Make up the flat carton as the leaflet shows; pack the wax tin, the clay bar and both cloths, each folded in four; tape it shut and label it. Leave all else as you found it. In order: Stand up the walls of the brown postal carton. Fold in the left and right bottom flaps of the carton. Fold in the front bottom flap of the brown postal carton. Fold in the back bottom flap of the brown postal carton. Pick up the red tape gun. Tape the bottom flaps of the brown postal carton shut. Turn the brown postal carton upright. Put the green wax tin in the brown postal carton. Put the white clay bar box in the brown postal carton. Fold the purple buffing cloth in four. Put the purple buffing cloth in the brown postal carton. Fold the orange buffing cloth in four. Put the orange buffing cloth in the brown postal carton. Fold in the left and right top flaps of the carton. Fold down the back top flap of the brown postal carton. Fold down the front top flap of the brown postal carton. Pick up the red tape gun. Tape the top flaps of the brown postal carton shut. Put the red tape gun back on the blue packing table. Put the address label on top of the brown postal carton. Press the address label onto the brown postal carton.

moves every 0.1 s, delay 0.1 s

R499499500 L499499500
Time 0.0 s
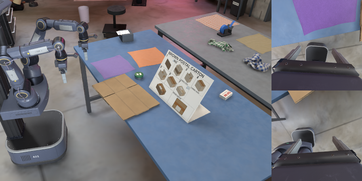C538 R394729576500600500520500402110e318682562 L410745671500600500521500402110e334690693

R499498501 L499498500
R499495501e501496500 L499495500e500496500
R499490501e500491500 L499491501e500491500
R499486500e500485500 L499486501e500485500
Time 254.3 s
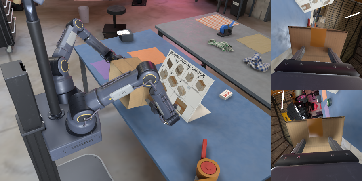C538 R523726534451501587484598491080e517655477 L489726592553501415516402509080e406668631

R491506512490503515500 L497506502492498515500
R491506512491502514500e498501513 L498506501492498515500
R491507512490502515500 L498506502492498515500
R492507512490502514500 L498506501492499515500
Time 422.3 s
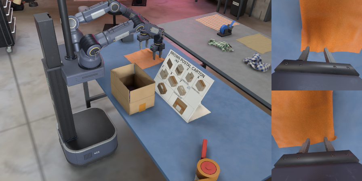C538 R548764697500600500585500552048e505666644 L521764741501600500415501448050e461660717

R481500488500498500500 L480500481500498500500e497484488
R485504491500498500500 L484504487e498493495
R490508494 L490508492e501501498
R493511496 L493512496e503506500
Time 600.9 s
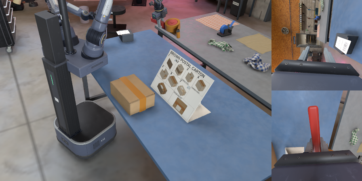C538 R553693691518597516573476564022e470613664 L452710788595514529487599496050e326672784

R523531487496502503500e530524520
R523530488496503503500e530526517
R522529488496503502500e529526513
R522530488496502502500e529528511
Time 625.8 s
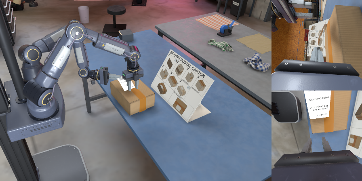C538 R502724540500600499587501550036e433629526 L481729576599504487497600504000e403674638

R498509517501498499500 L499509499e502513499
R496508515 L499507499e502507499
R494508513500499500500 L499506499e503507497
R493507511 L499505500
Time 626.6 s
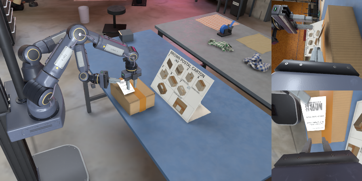C538 R499731552500600500585500552036e432634533 L481736576599504487497600504000e404681638

R494506507 L499504499501500500500
R495506506 L499504500502499501500
R496506504 L499503500502500501500
R496506504 L499503500503500501500
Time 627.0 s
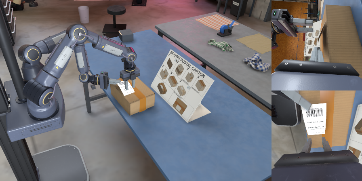C538 R497734556500600500585500552036e432635535 L481738576599504487496600506000e405682638

R496506504 L499503500503500502500
R497506504 L499503500503500502500
R497506503 L499503500502500502500
R497506503 L499503500502500501500
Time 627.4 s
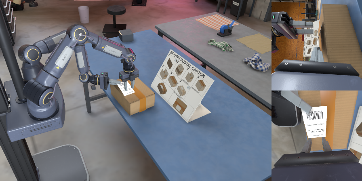C538 R495737557500600500585500552036e432637537 L481740576599507487494599509000e405681637

R497506503 L499503500502500501500
R497506503 L499503500503500501500
R498503502 L499501500502500501500
hold
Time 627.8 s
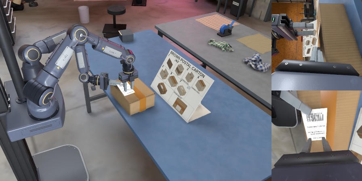C538 R495740559500600500585500552036e432638538 L481741577599509487492599513000e406680636

hold
hold
R499504499
R499508499
R499510499
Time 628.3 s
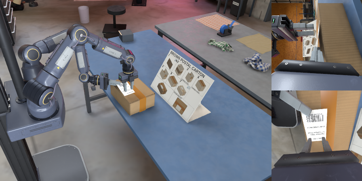C538 R494741559500600500585500552036e432638538 L481741577599510487492599513000e406680636

R499509499
R499507499
R499505499
R500503499
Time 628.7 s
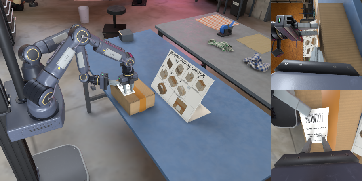C538 R494745559500600500585500552036e433640539 L481741577599510487492599513000e406680636

R500502499
R500503499
R499503499
hold
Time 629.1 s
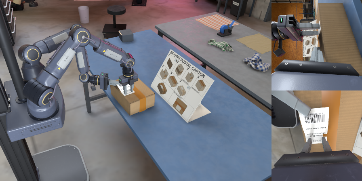C538 R494746559500600500585500552036e434641539 L481741577599510488492599513000e406680636

hold
L499499499500500500514
L499497499
L499495499
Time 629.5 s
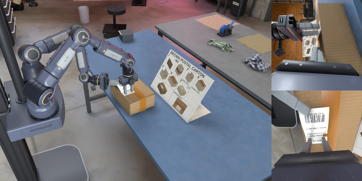C538 R494746559500600500585500552036e434641539 L481741577599510488492599513000e406680636

L499495499
L499496500
hold
hold
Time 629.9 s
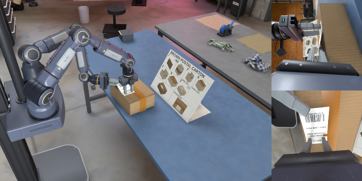C538 R494746559500600500585500552036e434641539 L481740577599510488492599513014e406679636

L499499499
hold
hold
L496499500
L492499500
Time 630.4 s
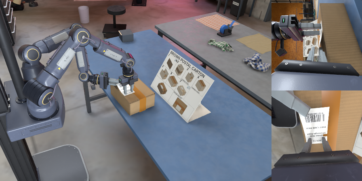C538 R494746559500600500585500552036e434641539 L480740577599510488492599513014e406678636

L489500500
L490500501
L490500501
L490499501
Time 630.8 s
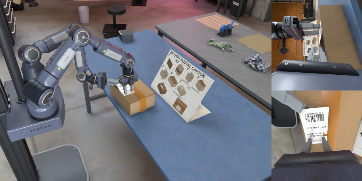C538 R494746559500600500585500552036e434641539 L476740577599510488492599513014e405678637

L490499500
L490499500e495503505
L489499501
L487498502
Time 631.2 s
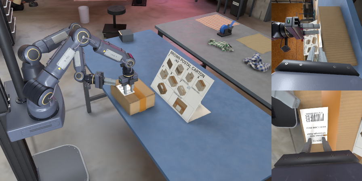C538 R494746559500600500585500552036e434641539 L472740578599510488492599513014e403679639

L485497504
L482495506
L480495508
L478494508
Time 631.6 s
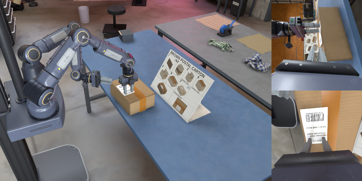C538 R494746559500600500585500552036e434641539 L466739580599510487492599513014e400678641

L478494508
L480494508
L487496505
hold
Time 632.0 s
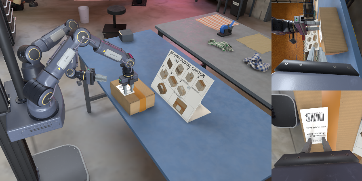C538 R494746559500600500585500552036e434641539 L457736584599510488492599513014e395675645

hold
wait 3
L500500498
hold
hold
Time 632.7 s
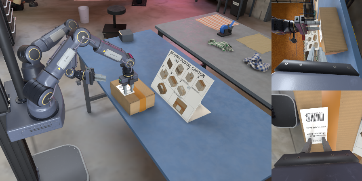C538 R494746559500600500585500552036e434641539 L457736584599510488492599513014e394675645

hold
R499498499
R499494500
R497492504
R494493508e493500506
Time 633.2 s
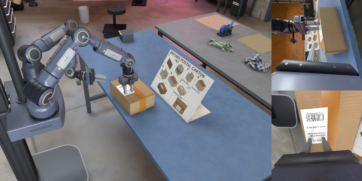C538 R494745559500600500585500552036e434641539 L457737584599510488492599513014e394675645

R492497511
R492501510
R495504506
R498506502 L500500499
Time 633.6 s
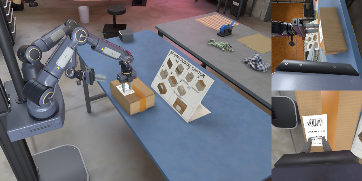C538 R492744564500600500585500552036e431641541 L457736584599510488492599513014e394675645

R499506499
R500506499
hold
hold
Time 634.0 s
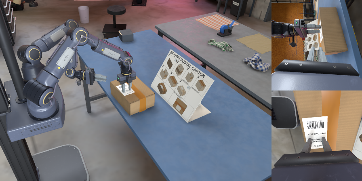C538 R491746564500600500585500552036e431642541 L457736584599510488492599513014e394675645

hold
hold
R499498499
R499494499
R497492503
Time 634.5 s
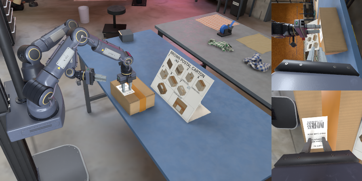C538 R491746564500600500585500552036e431642541 L457737584599510488492599513014e394675645

R494493507
R492497510
R493501509
R496504505
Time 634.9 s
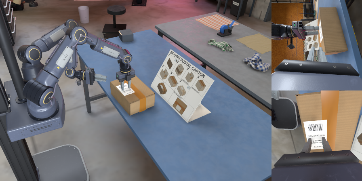C538 R490743567500600500585500552036e429641542 L457737584599510488492599513014e394675645

R498506501
R499506499
R500506499
hold
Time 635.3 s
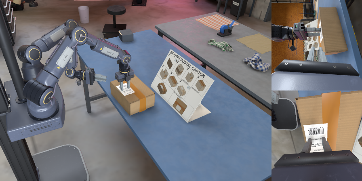C538 R489746569500600500585500552036e429642543 L457737584599510488492599513014e394675645

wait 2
R500503499
R500498499
R499494500
R497492503e494498503
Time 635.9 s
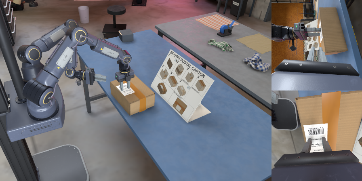C538 R489746569500600500585500552036e429642543 L457737584599510488492599513014e394675645

R494493507
R492497510
R493501510
R496504506
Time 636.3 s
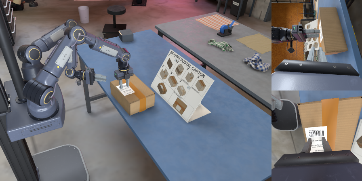C538 R487743571500600500585500552036e427641544 L457737584599510488492599513014e394675645

R498506501
R499506499
R500505498
R500503499
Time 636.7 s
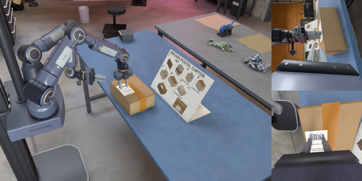C538 R486746573500600500585500552036e427643545 L457737584599510488492599513014e394675645

hold
hold
hold
R500499499
R499494499
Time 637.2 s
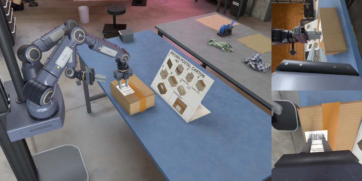C538 R486746573500600500585500552036e427643545 L457737584599510488492599513014e394675645

R497492503
R494492507
R493497510
R493501510
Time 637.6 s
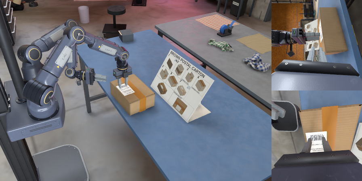C538 R485743575500600500585500552036e426642545 L457737584599510488492599513014e394675645

R495505506
R498506501
R499506499
R500505499
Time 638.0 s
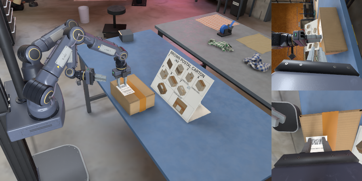C538 R483745578500600500585500552036e425643547 L457737584599510488492599513014e394675645

hold
hold
R499503499
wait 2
R500497498
R500491498e496497500
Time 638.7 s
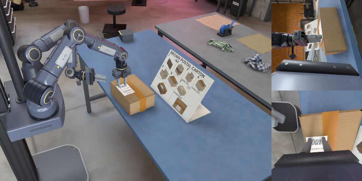C538 R483746578500600500585500552036e425644547 L457737584599510488492599513014e394675645

R500485496
R500482494500500500508
R502479490
R503478487500500500516
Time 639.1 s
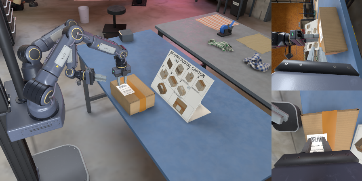C538 R484741577500600500585500552036e424641546 L457737584599510488492599513014e394675645

R503478484
R503478482500500500514
R503478478
R503478474500500500507e497485486
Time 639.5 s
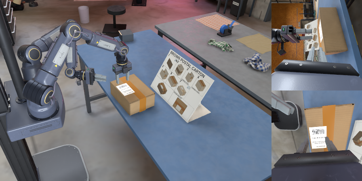C538 R485732571500600500585500552060e423635541 L457737584599510488492599513014e394675645

R502480470e496484485
R500482467500500500507e496483483
R499483463e497482480
R498485459500500500506e497483478
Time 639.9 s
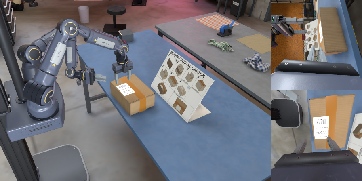C538 R486724559500600500585500552074e421627534 L457736584599510487492599513014e394675645

R498486458
R498486459500500500507
R498486459
R497486458499500500507
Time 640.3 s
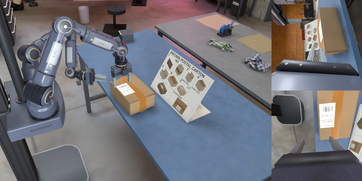C538 R485718543500600501585499552087e420620524 L457737584599510488492599513014e394675645

R497487458e496488479
R497487458500500500506e495489478
R497486458
R497487461
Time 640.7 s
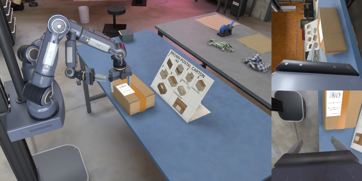C538 R485713526500600500585499552100e418614513 L457737584599510487492599513014e394675645

R498492475
R499497490
hold
hold
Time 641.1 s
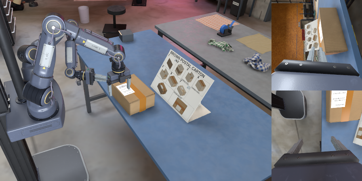C538 R484709515500600501585499552100e416611506 L457737584599510488492599513014e394675645

L494490512499498500514e487491506
L488480524498495501528e475476511
L485475531497494501500e468468511
L486477529497495501540e469468507
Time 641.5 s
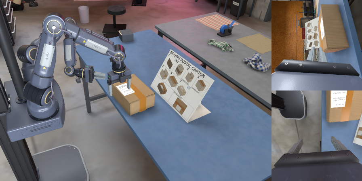C538 R484709515500600500585500552100e416611506 L455733589599511491490599511014e389670648

L486477530497494501540e467466505
L486476530498494501540
L486476530498494500530
L486476530497494500531
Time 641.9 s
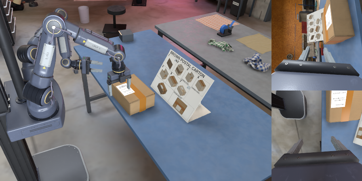C538 R484709515500600500585500552100e416611506 L450723601599512498488599507055e376656650

L486476530497494501500
L486476530497495501539
L486477530497495501500
L487478528498495501500
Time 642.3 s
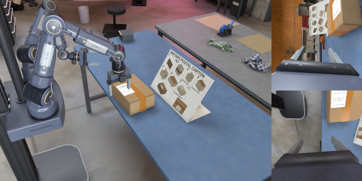C538 R484709515500600500585500552100e416611506 L444714614599513506487599501090e361640645

L491485517499496500500
hold
L500499500
hold
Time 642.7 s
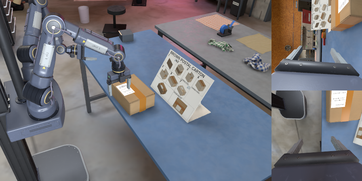C538 R484709515500600500585500552100e416611506 L440708622598514510486599498100e353632640

hold
hold
hold
hold
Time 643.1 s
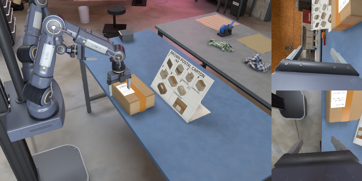C538 R484709515500600500585500552100e416611506 L441708622598514510486599499100e353632640

hold
hold
hold
hold
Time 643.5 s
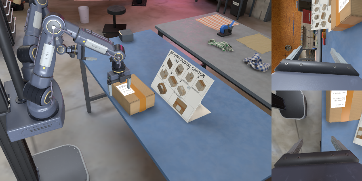C538 R484709515500600500585500552100e416611506 L441708622598514510486599499100e353632640

done
